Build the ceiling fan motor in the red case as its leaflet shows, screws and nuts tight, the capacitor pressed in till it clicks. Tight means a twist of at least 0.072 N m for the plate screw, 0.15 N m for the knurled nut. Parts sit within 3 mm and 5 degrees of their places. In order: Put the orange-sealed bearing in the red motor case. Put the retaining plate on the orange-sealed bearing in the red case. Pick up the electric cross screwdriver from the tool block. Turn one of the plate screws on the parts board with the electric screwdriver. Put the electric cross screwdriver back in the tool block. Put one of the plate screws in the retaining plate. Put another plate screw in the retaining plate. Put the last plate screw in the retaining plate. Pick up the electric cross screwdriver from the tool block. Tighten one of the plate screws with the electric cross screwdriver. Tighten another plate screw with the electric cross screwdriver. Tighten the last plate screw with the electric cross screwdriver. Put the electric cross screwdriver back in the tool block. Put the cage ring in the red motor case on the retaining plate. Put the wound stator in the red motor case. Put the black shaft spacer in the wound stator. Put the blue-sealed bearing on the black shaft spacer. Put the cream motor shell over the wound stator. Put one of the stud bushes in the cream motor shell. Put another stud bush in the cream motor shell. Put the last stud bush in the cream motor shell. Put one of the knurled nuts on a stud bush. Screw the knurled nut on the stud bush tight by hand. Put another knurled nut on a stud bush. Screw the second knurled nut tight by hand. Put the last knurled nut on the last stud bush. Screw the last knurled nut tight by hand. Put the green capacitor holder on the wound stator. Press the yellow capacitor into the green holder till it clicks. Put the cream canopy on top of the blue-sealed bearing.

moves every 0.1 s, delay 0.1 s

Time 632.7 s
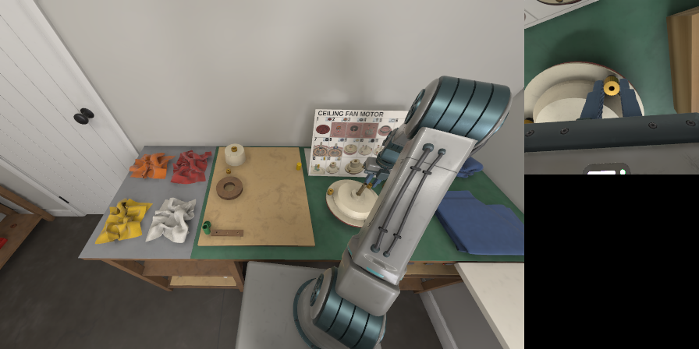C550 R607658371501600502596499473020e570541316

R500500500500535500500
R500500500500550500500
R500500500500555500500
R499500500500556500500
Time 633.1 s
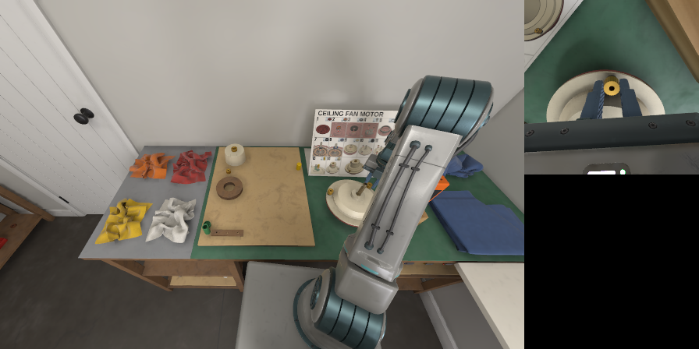C550 R608658371502600501569500428020e566542318

R499500500500556500500
R499500501500543500514
R499500501500522500505
hold
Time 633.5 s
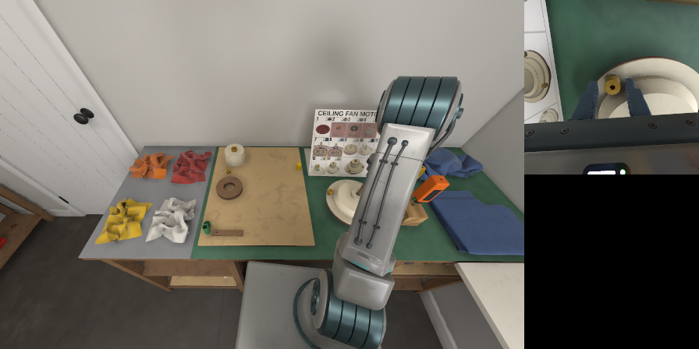C550 R609658371502600500507499400032e560543322

hold
R500500499500487500500
R500500499500465500500
R500499499500450500500
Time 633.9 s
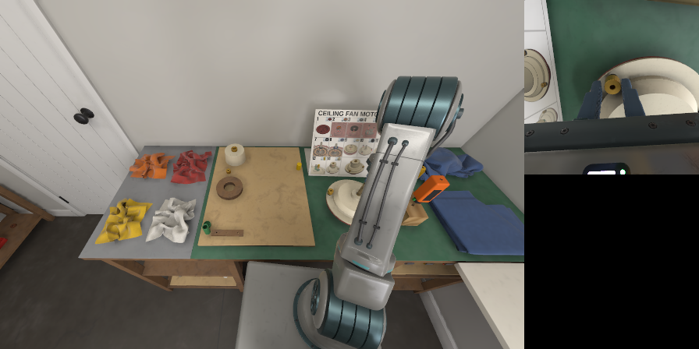C550 R609658370502600500518499402025e560543322

R500499499500445500500
R500500500500445500500
R501500500500445500500
R501500500500457500500
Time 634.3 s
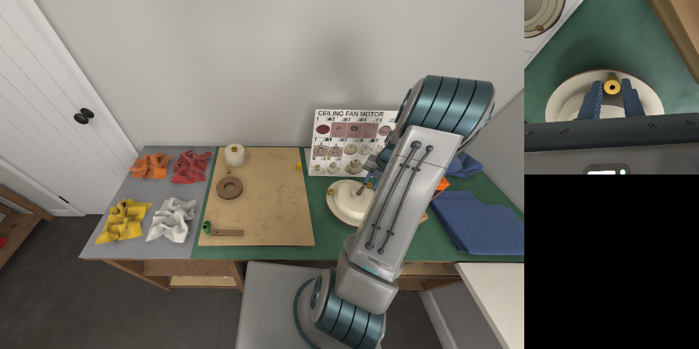C550 R608658371502600501583499445025e566542318

R500500500500478500500
hold
hold
R500500500500501500475
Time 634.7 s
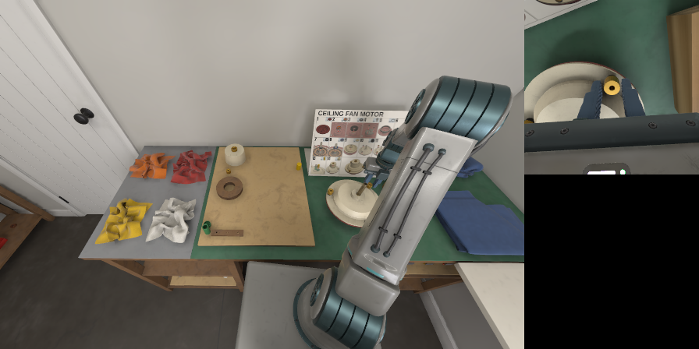C550 R607658371501600502596499472025e570541316

hold
R500500500500500500500
hold
R500500500500512500500
R500500500500534500500
